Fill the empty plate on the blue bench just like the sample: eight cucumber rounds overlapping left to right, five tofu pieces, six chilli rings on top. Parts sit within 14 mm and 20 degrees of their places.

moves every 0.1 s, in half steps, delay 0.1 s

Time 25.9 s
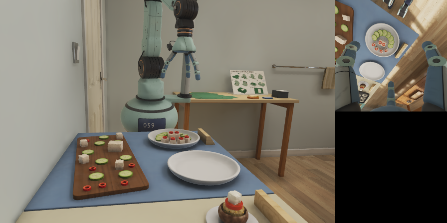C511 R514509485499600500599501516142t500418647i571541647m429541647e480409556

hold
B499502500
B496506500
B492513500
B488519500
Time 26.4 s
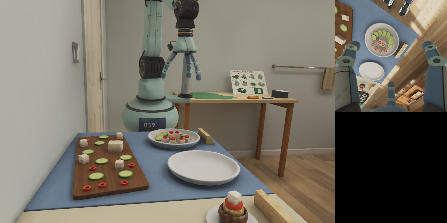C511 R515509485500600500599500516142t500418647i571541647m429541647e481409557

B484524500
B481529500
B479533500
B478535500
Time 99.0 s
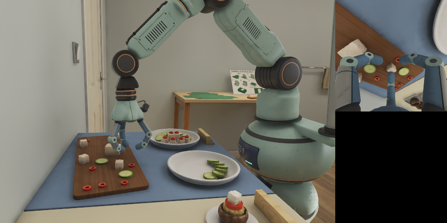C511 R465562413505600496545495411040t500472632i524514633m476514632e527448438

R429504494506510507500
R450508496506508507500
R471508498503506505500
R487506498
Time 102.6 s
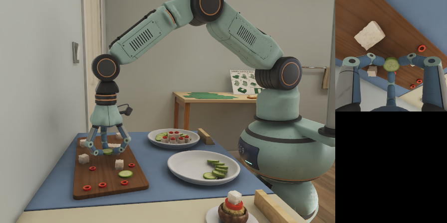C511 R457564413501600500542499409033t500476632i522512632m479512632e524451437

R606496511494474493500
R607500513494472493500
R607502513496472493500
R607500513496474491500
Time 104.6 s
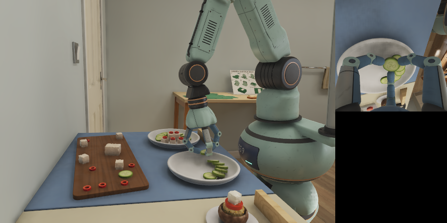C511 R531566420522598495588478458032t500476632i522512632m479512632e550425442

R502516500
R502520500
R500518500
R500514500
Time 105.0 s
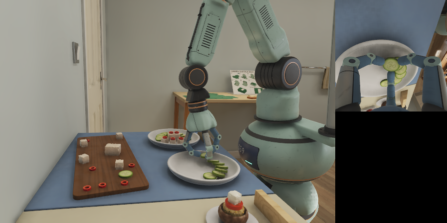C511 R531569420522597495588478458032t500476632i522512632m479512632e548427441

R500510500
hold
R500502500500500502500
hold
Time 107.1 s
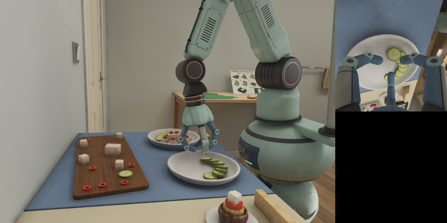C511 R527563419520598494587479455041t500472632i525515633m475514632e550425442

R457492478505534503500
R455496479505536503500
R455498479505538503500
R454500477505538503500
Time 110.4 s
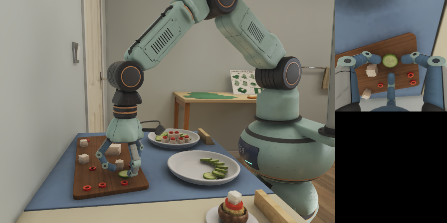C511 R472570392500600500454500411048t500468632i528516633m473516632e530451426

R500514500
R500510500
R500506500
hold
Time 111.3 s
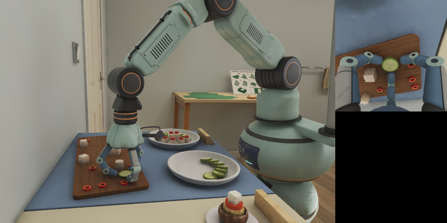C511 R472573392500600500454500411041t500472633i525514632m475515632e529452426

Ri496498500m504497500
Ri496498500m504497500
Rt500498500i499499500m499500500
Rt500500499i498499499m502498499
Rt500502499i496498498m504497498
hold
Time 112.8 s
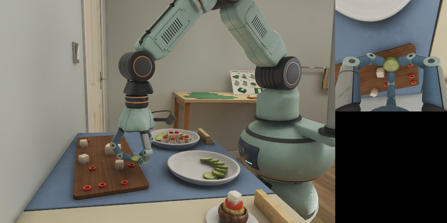C511 R483562398503600500452501412033t500476632i521512632m479513632e537439431

R578498543500504490500
R578500543500504490500
R576500542500504490500i497498498m503497498
R576502544502504487500
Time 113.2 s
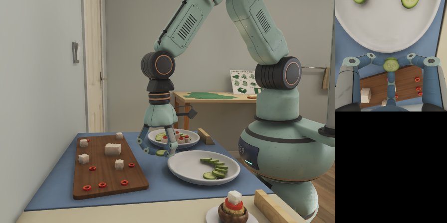C511 R498562406509600499450504413033t500476632i521512632m479512632e542433435

R576502544502504487500
R576504542500504490500
R573508540500504490500
R558514533500504490500
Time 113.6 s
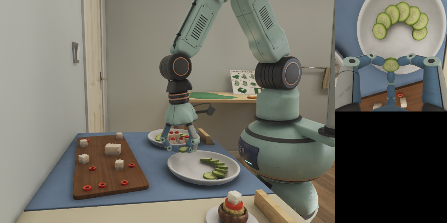C511 R515562415516599499448508415033t500476632i521512632m478512632e547427440

R537518521500504492500
R518516509501502494500
R507512503
hold
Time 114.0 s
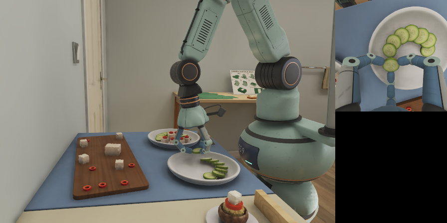C511 R525565420522598498446511416033t500476632i521512631m478512632e547427441

R500502500
hold
R500500500
hold
R498506500
R498516502
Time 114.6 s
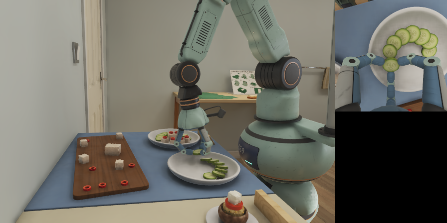C511 R525566420522597499446511416033t500476632i521512631m478512632e547428441

R500522502
R500520502
R500514500
R500508500
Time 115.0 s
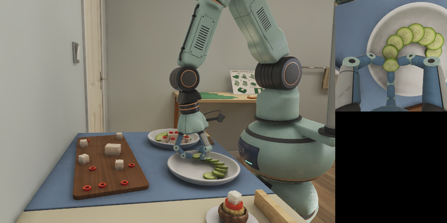C511 R525570421523597499446511416033t500476632i521512631m478512632e544430439

R500506500
hold
hold
hold
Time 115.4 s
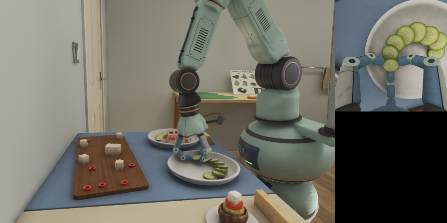C511 R525571421522597499446511416033t500476632i521512631m478512632e543431439

Rt500501499i499499499m502499499
Rt500499500i499500500m501500500
Rt500498500i502501500m498501500
Rt500497500i502502500m497501500
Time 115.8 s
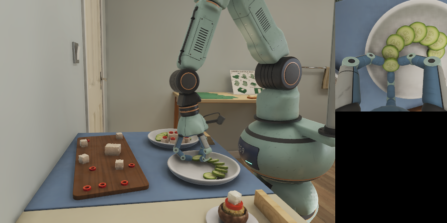C511 R525571421522597499446511416034t500475632i521512632m478512632e543431439

Rt500498500
Ri501501500m499501500
Rt500499500i501501500
hold
R500494500i501501501
R500486500
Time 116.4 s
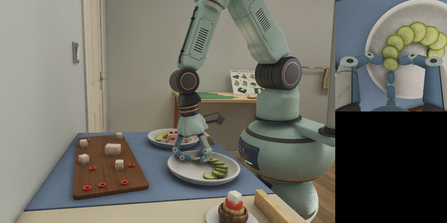C511 R525571421522597499446511416039t500472632i524514632m476513632e543431439

R500476500
R500466500
R498458498m499501501
R491458496
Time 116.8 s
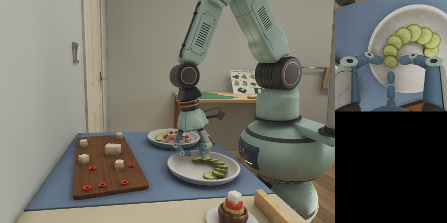C511 R525566421522597499446511416040t500472632i524514633m476513632e547428441

R482464493
R472472491
R467480490
R467490490
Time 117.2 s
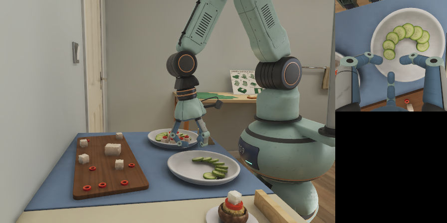C511 R520558419522597499446511416041t500472632i524514633m475514633e550425443

R476496493
hold
hold
R500500500
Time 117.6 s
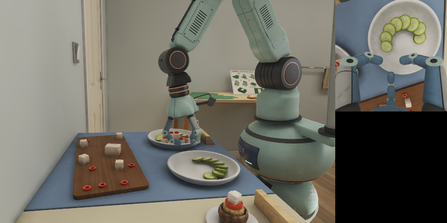C511 R516557418523597499446511416041t500472632i524514633m475514633e549426442

R498500500
Rt500498503i502501502m498501502
Rt500487511i512507510m489507510
Rt500470515i529516515m472516515
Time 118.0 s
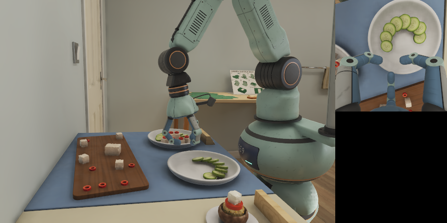C511 R516557418522597499446511416047t500468636i527516636m472516636e549426442

Rt500459512i538522512m462522512
Rt500463505i534520505m466520505
Rt500475499i522513499m478513499
Rt500487498
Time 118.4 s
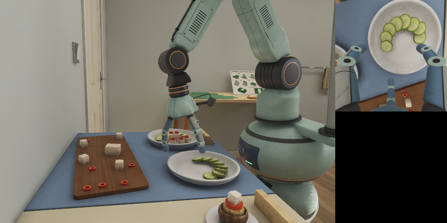C511 R516557418522597499446511416132t500427649i565538648m435538648e549426442

hold
Rt500496499
Rt500498500
Rt500499500
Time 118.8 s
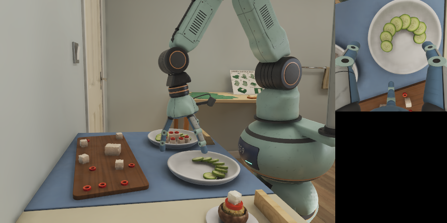C511 R516557418522597499446511416142t500417646i571541647m429541647e549426442

R495500497500498502500t500514500i490494500m510494500
R485500495500494502500t500513500
R474500491498490502500t500511499i491494499m509495499
R465502489499488504500t500507499i491495499m508495499
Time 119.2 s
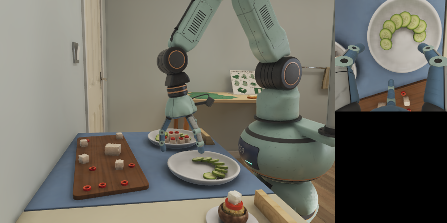C511 R514557417521598499449511415126t500429647i562536647m439536647e548426442

R461502490499488506500t500506500i490494500m509495500
R461502488499488504500t500506500i489494500m510494500
R461500488499488504500t500506500i489494500m510494500
R461500488499488506500t500507500i490494500m510494500
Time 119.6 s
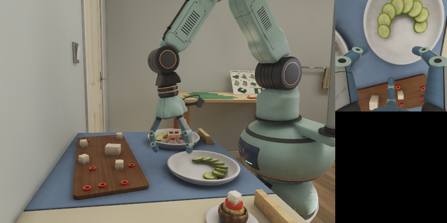C511 R505557415518598500456508410105t500436647i551529647m449530647e545429440

R461500488499488506500t500507500i489494500m510494500
R463502487499486504500t500508500i490494500m510494500
R461502488499486504500t500508500i490494500m510494500
R461500488497488507500t500509500i490494500m510494500
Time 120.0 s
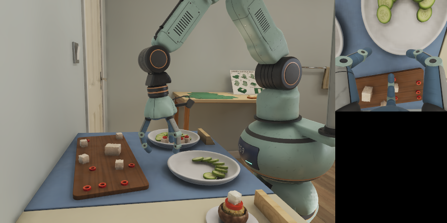C511 R497558412515599501465507406081t500445647i539522647m460523647e542432438

R461500490497488507500t500509500i490494500m511494500
R461502490499488506500t500512500i490494500m511494500
R461502488499488506500t500512500i496497500m505497500
R463502487499488504500t500512500i496497500m505497500
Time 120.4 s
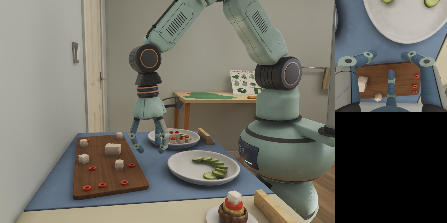C511 R488558410511599501474504404055t500458647i527516647m472516647e539435437

R461500488499486504500t500512500i497498500m503498500
R461500490499486506500t500503499i494497498m506496498
R461500488499488506500t500511496i483490493m518490493
R463502487499488506500t500504499i495498499m505497498
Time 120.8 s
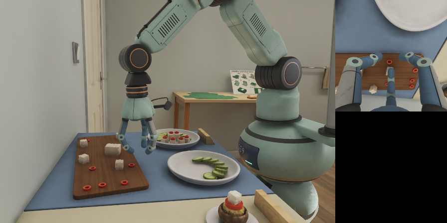C511 R478558407507600502484503401035t500469645i520511645m480512645e535439435

R463504489499488504500t500513497i488494495m512493495
R461502490497488505500t500497502i506503503m494503503
R463504489497488507500t500497502i509505503m491505503
R465506489499488506500
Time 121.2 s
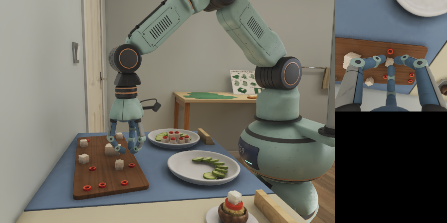C511 R471559405504600501492501400023t500476645i515509643m485509644e532443434

R474508491499488504500
R485506495499490504500
R494504499499494504500
R498504500
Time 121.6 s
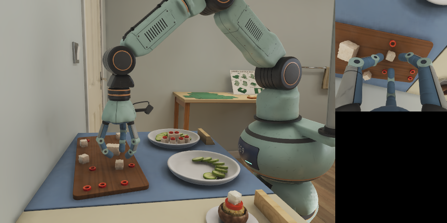C511 R466560403500600500500500400039t500472646i524514646m476513646e530446433

hold
hold
hold
R500510500
R500520500
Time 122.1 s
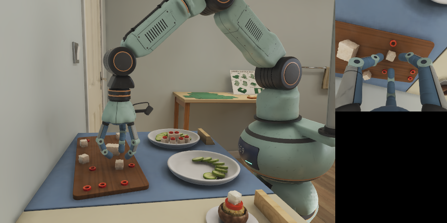C511 R466560404500600500501500400039t500472647i524514646m476514646e530446433

R498526500
R498524502
R500520502
R500516500
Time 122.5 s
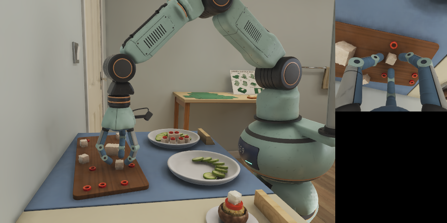C511 R466565404500600500501500400039t500472647i524514646m476514646e528448433

R500512498
R500508500
hold
hold
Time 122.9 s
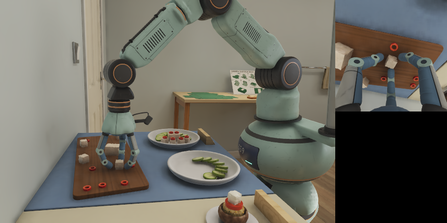C511 R466568404500600500501500400039t500472647i524514646m476514646e527450432

hold
Rt500505500i496498500m503498500
hold
Rt500505500m503498500
Rt500505500i496498500m504498500
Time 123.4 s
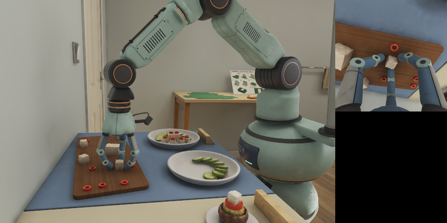C511 R466568404500600500501500400034t500476647i522513646m478512646e527450432

Rt500505500i496498500
Rt500505500i496498500m503498500
Rt500505500i496498500m504498500
Rt500505500i496498500
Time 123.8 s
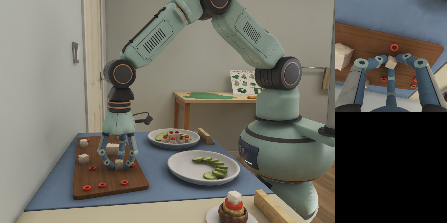C511 R466568404500600500501500400025t500481647i518511646m481511646e527450432

Rt500501499i498499499m501500499
Rt500501498i497498498m502499498
R500496500
R500488500t500501499i498499499
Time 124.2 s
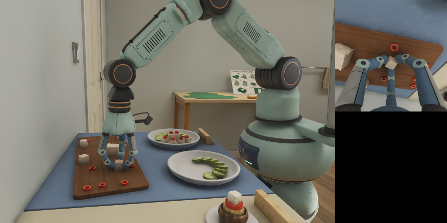C511 R466568404500600500501500400022t500483646i517510647m482511646e527450432

R504474499m502499500
R510462498
R529458494500504500500
R557462490500512500500t500501500
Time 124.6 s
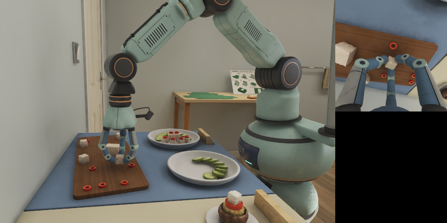C511 R467563404499600500501500400022t500483646i516510646m482510646e530446433

R582474490500520498500
R593488487500526498500
R597496486502530500500
R597500484502530500500m502498499
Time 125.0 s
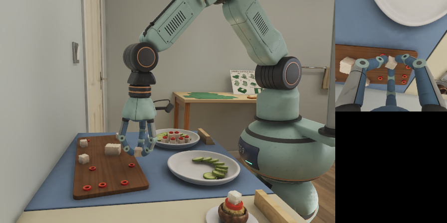C511 R483557401499600500487500401022t500483646i516510646m482510646e539436433

R597502484500530498500
R599502486500530498500
R595502487500530498500m502499499
R585506487500530498500
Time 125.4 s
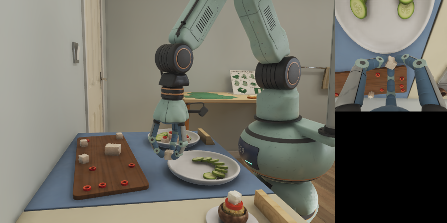C511 R504557398499600501465500406022t500483646i516510646m482510646e550428433

R569512490500526498500
R544518495500522498500
R522516496500516498500
R508510498
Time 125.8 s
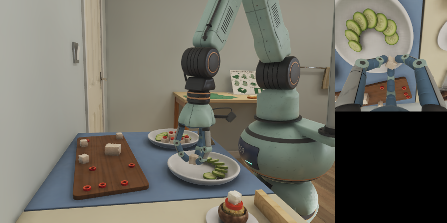C511 R519560395500600501446500416022t500483646i516510646m482510646e555426431

R502506500
hold
hold
hold
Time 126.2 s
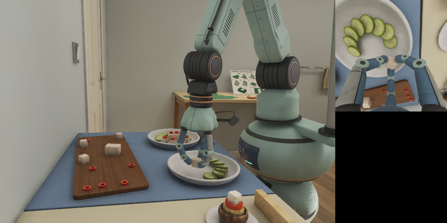C511 R520561395500600500445501417022t500483646i516510646m482510646e554426430

R498510500
R498520500
R500524500
R500524500
